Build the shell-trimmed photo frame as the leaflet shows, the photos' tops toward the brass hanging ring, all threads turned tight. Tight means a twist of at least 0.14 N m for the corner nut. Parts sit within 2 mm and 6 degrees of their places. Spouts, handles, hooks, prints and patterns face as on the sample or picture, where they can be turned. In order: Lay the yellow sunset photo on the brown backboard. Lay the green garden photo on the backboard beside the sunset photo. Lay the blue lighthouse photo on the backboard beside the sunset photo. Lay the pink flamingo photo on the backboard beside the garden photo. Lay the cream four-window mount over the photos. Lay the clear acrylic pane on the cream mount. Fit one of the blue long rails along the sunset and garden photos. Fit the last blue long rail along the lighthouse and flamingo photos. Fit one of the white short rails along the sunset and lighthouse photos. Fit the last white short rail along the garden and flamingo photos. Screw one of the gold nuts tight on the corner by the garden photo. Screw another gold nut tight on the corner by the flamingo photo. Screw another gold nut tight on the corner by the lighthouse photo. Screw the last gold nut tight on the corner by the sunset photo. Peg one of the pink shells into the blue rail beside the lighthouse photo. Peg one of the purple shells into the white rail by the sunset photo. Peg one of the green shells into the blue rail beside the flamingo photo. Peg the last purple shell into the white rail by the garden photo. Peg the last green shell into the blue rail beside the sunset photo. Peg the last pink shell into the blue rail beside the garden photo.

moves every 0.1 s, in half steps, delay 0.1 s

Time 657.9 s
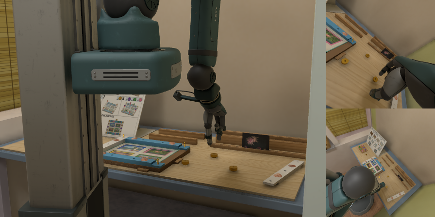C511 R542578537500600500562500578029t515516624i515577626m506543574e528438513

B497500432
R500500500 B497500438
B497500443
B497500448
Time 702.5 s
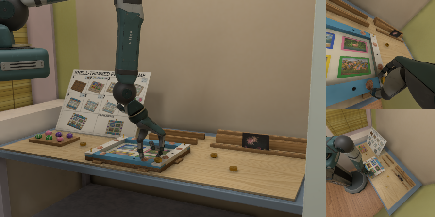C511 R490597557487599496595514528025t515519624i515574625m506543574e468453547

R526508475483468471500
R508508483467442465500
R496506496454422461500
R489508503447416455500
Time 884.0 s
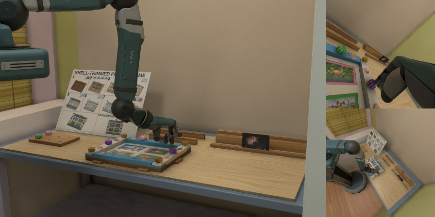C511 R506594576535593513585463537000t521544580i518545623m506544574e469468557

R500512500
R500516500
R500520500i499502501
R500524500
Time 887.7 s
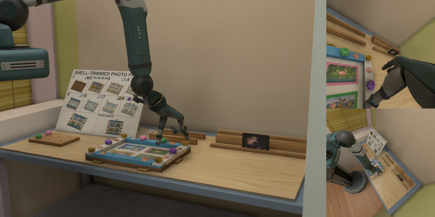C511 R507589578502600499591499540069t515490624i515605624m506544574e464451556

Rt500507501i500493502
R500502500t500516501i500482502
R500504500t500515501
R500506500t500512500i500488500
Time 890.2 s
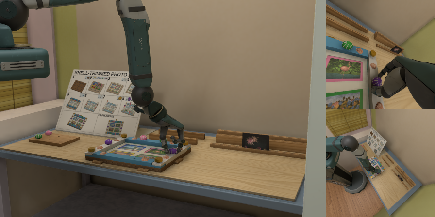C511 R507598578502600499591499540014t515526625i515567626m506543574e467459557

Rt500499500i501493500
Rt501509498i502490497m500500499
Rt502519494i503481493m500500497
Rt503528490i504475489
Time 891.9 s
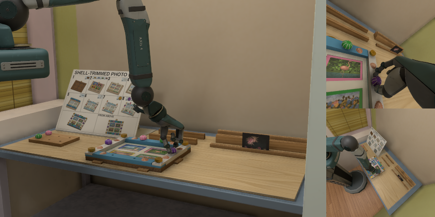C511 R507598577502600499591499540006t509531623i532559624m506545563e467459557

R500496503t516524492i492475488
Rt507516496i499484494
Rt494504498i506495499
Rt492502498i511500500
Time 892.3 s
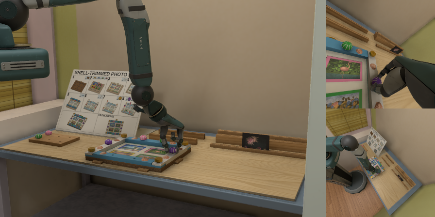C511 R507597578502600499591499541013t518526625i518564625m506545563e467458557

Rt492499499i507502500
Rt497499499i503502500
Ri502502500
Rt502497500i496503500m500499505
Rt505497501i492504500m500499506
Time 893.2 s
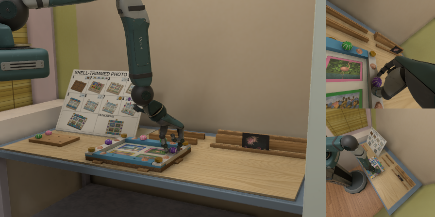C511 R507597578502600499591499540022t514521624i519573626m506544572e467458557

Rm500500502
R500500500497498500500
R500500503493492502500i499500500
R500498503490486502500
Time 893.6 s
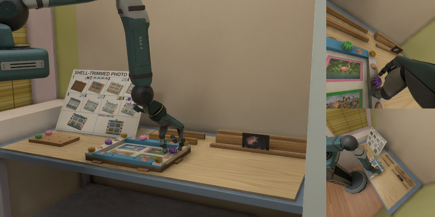C511 R507597578502600498591499542026t514518625i516575626m506544574e466458557

R500498503487484502500
R500498503490488502500
hold
hold
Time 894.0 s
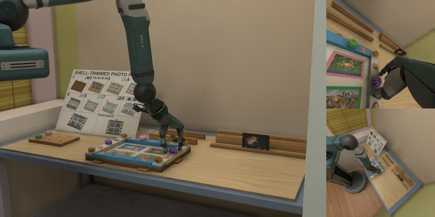C511 R507597578501600491587504550027t514518625i515575626m506544574e466457558

hold
Rt501506500i500494500
hold
R500502500t500506500i500494500
Rt500505500i500493500
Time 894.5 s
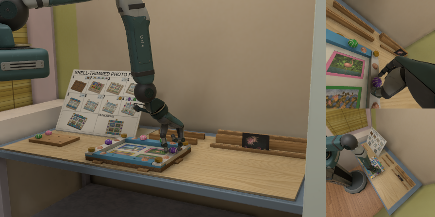C511 R507597578501600491587504550019t515523625i515570626m507544574e466457558

R500500500t500505500i500493500
Rt500505500i500493500
Rt500504499i500495499
Rt501510497i502489496m500500498
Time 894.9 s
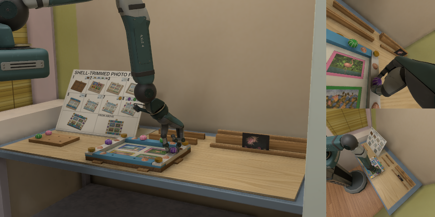C511 R507597578501600491587504550013t515526625i515566627m507544574e466457558

Rt501517495i503482494m500500497
Rt501519494i503481493m500500497
Rt502519494i503480493m500500497
R500498500500498500500m500500497
Rm500500497
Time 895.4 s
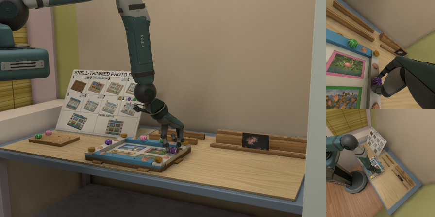C511 R507597578501600491586504550012t515527624i515564626m507544570e466458558

Rm500500497
R500498500500500500500
Rt501519495m500500497
hold
Rm500500497
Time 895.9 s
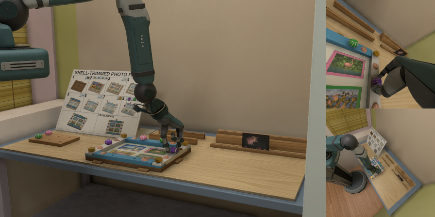C511 R507597578501600491586504550012t515527624i515564625m507544567e466458558

hold
hold
R500496500m500501499
R500490500
R500484500
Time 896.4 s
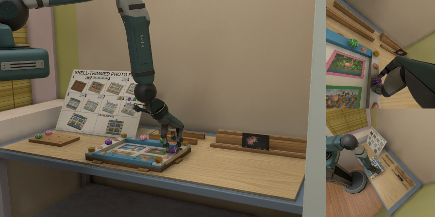C511 R507597578501600491586504550012t515527624i515564626m507545563e466457558

R500480500
R499480499504504498500
R500476497507508498500
R500476497507510498500
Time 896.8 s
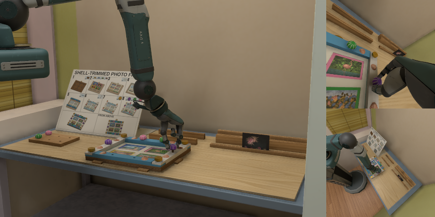C511 R507593578501600493588502548012t515527624i515564625m507545563e465454557

R500480497507508498500
R500492497504506498500
hold
hold
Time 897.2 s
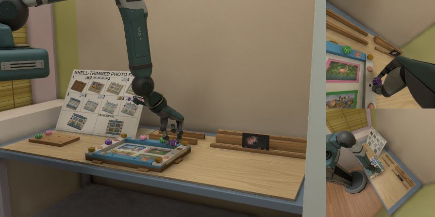C511 R507591578502600496590500544012t515527624i515564625m507545563e465452556

hold
R500508500503504503500
R500516500504508504500
R500518500507510504500
R499518499507510504500
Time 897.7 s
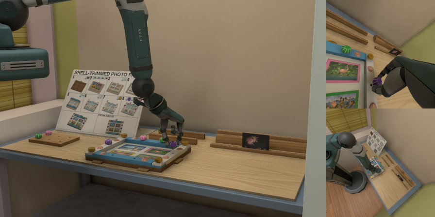C511 R507592578501600498591500542012t515527624i515564625m507545563e465453557

R499514499
R500508500501502501500
R500506500
R500506500
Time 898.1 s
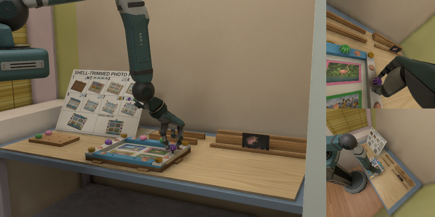C511 R507595578499600501593501537012t515527624i515564625m507545563e466456557

R500506500
R500504500
R500504500
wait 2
R500506500t503529489i505472488
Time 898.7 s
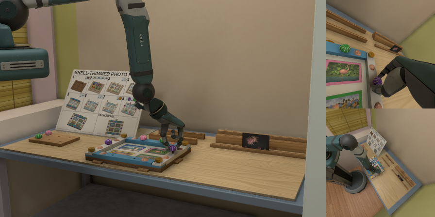C511 R507596578499600501593501537012t515527624i515564625m507545563e466457557

R500510500t505539482i508462481
R500516500t505540481i507462480
R500518500
R500522500t506539482
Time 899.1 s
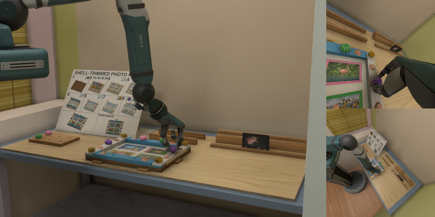C511 R507596578499600501593501537011t514528624i515564625m507545563e466457557

R503524500
R503526500
R501528501
R501530501
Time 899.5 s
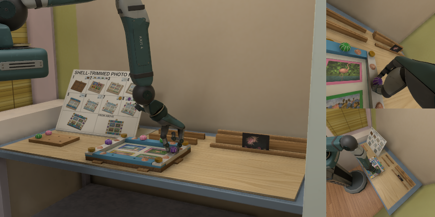C511 R507598578499600501593500537012t514528624i516563625m507545563e467459557

hold
R500526500
hold
hold
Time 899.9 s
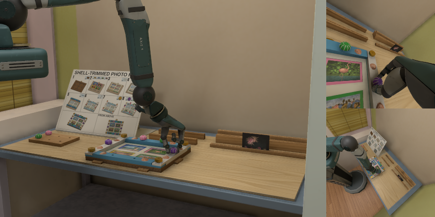C511 R507598578500600501593500537012t514527624i516563625m507545563e467460557

R500514500t502522494i503480493
R500504500t501500500i500499500
R500502500t500498500i500502500
Rt500497500i500504500
R499496499501500499500
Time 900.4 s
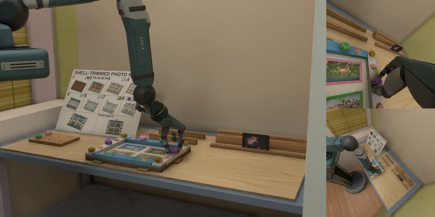C511 R507598578499600501593501537016t514524624i515564625m507545563e467459557

R497492497i500502500
R499492499501500499500
R499496499501500499500m500499503
hold
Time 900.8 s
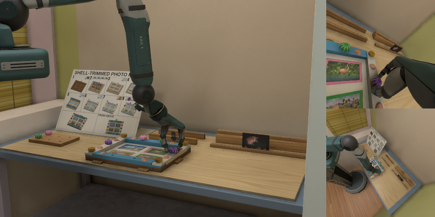C511 R507597578500600501593500537018t514523624i515567625m507545563e467458557

Rt501500500
Rt502506500i500497501m499499509
R501502501
R500502503t501506500i500499500
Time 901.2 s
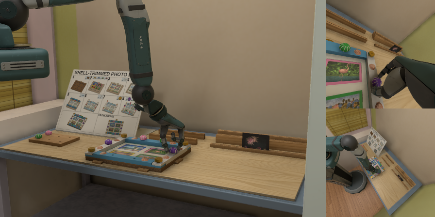C511 R507597578500600501593499537014t515525624i515567626m506543571e467458557

Ri500496499
Rt501511497i501489497m500501498
Rt502517495i502483495m500500497
Rt503519494i503482494m500500497
Rt503519494i503481494m500500497
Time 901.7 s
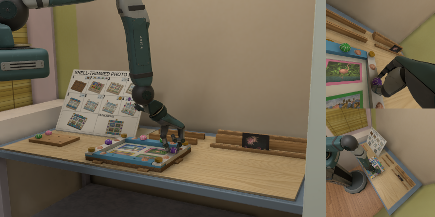C511 R507597578500600501593499537012t514527624i515565625m506543571e466458557

Rm500500497
Rt503523493i504477492m500500497
R501504499504506498500t504535485i506466484m500500497
R500506497510510498500t505540482i507463480m500500497
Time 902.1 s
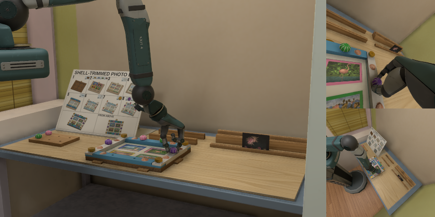C511 R507597578500600502593499536011t515527624i517564625m506544567e467459557

R499510499507508498500i506463480m500500497
R500516500m500500497
R501520499m500501498
R503522500
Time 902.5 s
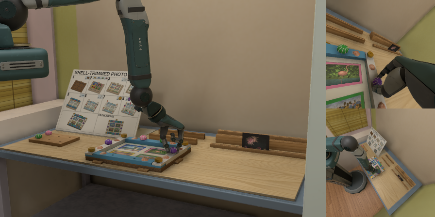C511 R507597578502600506595497532011t514528624i516563625m506544564e467459557

R503526500
R503528500
hold
hold
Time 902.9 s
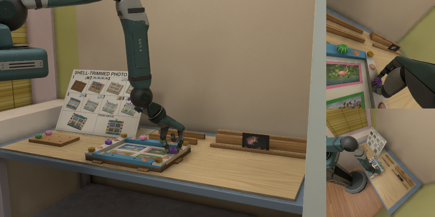C511 R507598578502600506595497532012t514527624i516562625m506544563e467460557

R501526499499502504500
R503526500498504509500
R503528500498504511500
R503528500499504510500
R501528499499502507500
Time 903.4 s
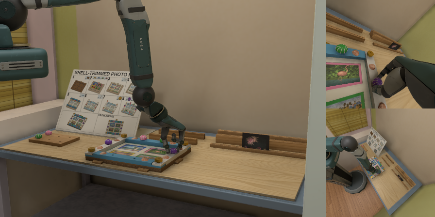C511 R507598578497600505595502530012t514526624i516561624m506544563e467460557

hold
hold
R499518499t506540483i506468484m500501499
R500508500t505537486i505472487
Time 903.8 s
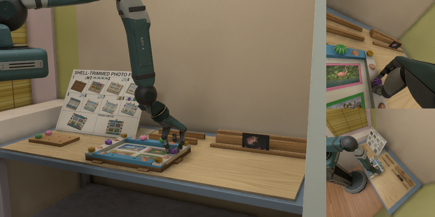C511 R508598578495600505595503530012t513525624i516561624m506544563e467460556

R500502500t505532489i504475490
R500496500t504526492i503481493
R500496500i503480493
R500498500
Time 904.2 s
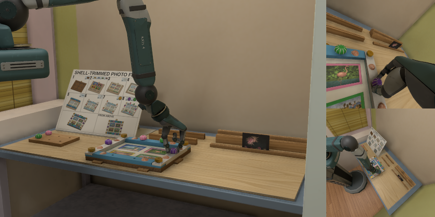C511 R508598578494600505595504530013t513526624i516562625m506545562e467458556

hold
Ri503478491
hold
R500496500501500496500
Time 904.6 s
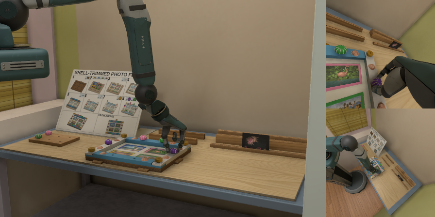C511 R507598578494600505595504530013t514526624i517563625m506545562e467458556

R497494500502500491500
hold
hold
R500498500501500499500
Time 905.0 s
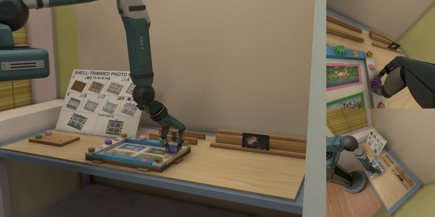C511 R507597578498600506595500530013t513526624i517563625m506545562e467458556

hold
hold
R500500500t503519495i501483494
R500502500499498499500t501506499i500494499
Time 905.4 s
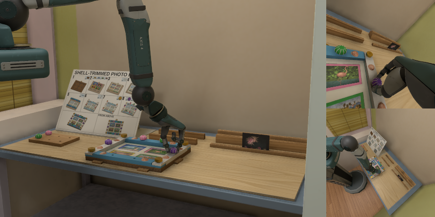C511 R507597578499600506595499530013t513526624i517563625m506545562e467459556

R499500501490484496500t500499500i500501500
R497498503481474494500t500497500i501503500
R497500503486478495500t500496500i501504500
hold
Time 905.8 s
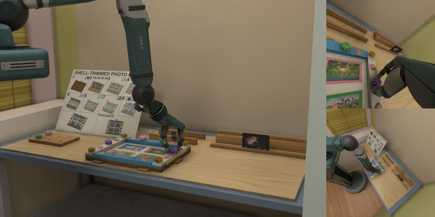C511 R507597578502600498591499542018t513523625i518566625m506545562e466458557

Rm500499502
Rt501501500i499502500m500498507
Rt501499500i498505500m500498507
R500500500501502501500t501499500m500499507
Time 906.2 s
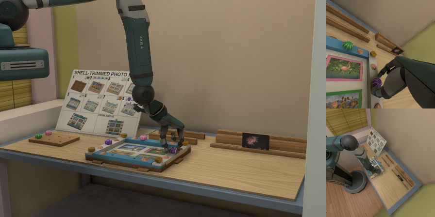C511 R507597578502600497590499543020t514521625i517569626m506544567e466458557

R500500497504504501500t501499500m500500505
R501500499503504500500i499501500
Rm500501502
R500500500
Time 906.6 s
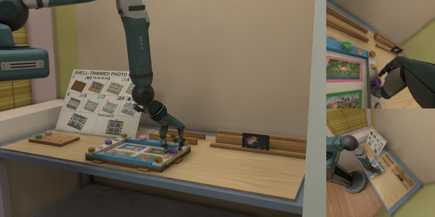C511 R507597578502600499591499541022t515521625i515573626m506543573e467458557

Rm500500501
Rt500506500i500494500
hold
R499500499t500506500i500494500
Rt500500499i500494500
Rt500499500i500494500
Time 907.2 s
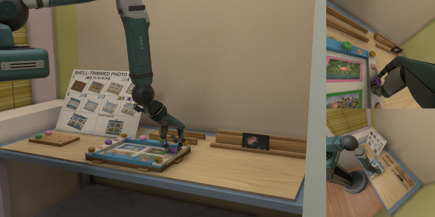C511 R507597578502600499591499541015t515525625i515567626m506543574e467458557

Rt500504499i500496499
Rt501512498i501491497m500500498
Rt501518496i502485495m500500497
Rt502518495i503483494m500500497
Rt502518495i503482494m500500497
R500498500m500500497
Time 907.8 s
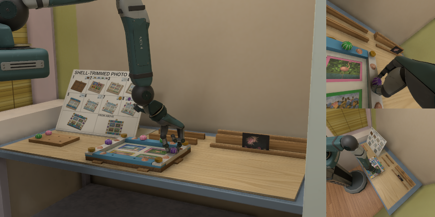C511 R507597578502600499591499541012t515527624i516564625m506544571e467458557

Ri502483494m500500497
Rm500500497
hold
Rm500500497
hold
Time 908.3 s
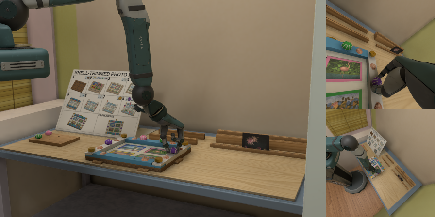C511 R507597578502600499591499541012t515527624i515564625m506544566e467458557

R500494500t501518495m500500497
R500490500
R500486500
R500482500m500501499
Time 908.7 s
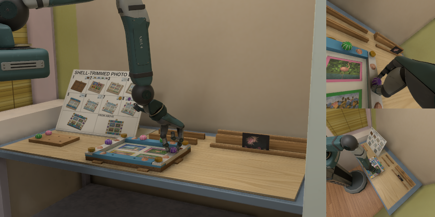C511 R507597578502600499591499541012t515527624i515564625m507544564e466458557

R500480500
R500476500500498500500
R500478500499498499500
R500480500499498499500
